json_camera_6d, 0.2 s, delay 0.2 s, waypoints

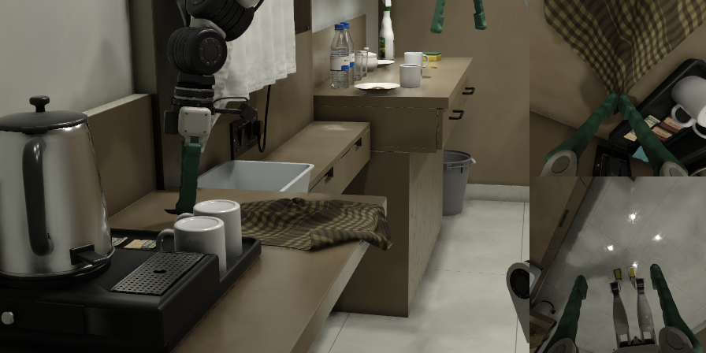R 474 -366 2155, 3 97 24, 88 -14 45, 124. L -126 46 1437, -8 99 15, 18 16 -97, 1. Camera 1182, -3 -97 -24
{"right": {"position": [0.474, -0.366, 2.155], "rotation": [-0.472, -0.197, 0.859, 0.881, -0.138, 0.453], "gripper": 0.124}, "left": {"position": [-0.126, 0.046, 1.437], "rotation": [0.981, 0.047, 0.187, 0.177, 0.163, -0.971], "gripper": 0.001}}

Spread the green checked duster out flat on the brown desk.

{"right": {"position": [0.474, -0.366, 2.155], "rotation": [-0.472, -0.197, 0.859, 0.881, -0.138, 0.453], "gripper": 0.124}, "left": {"position": [-0.146, 0.047, 1.437], "rotation": [0.982, 0.046, 0.184, 0.174, 0.167, -0.970], "gripper": 0.004}}
